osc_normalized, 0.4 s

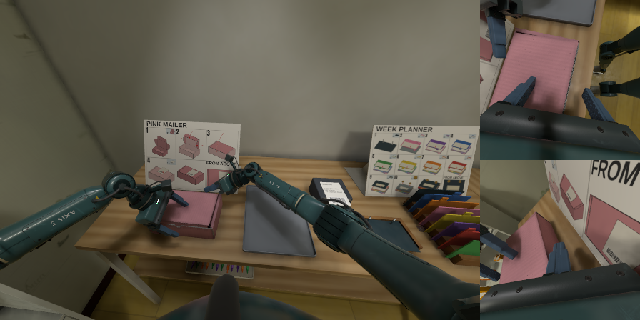R 584 89 64, 14 86 -50, 82 -38 -42, 0. L 443 167 87, 5 -53 -85, -98 14 -15, 92. Base. Head -4 38. Camera 115 -6 570, 79 -6 -61, -7 -100 0

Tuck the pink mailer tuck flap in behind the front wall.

[0.027, -0.008, -0.003, 0.000, 0.000, 0.000, 1.00, -0.007, 0.002, -0.068, 0.000, 0.000, 0.000, -0.66, 0.000, 0.000, 0.000, 0.000, 0.000]
